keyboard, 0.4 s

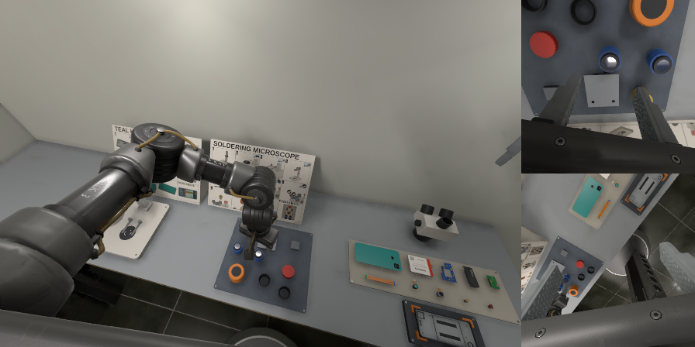R 447 255 210, 0 100 0, 55 0 -84, 110. L -4 681 296, 1 100 4, -87 -1 49, 59. Base. Head 7 48. Camera 1626, 0 75 66, 100 0 0

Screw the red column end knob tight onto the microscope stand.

L> d66 f52 s29 k2 e2
